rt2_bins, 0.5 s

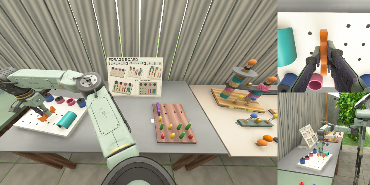R 570 537 85, 0 -1 -100, 17 98 -1, 12. Base. Head 0 42. Camera 239 1 553, 74 0 -67, 0 -100 0

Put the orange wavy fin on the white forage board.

0 128 130 118 128 128 128 255 128 128 128 128 128
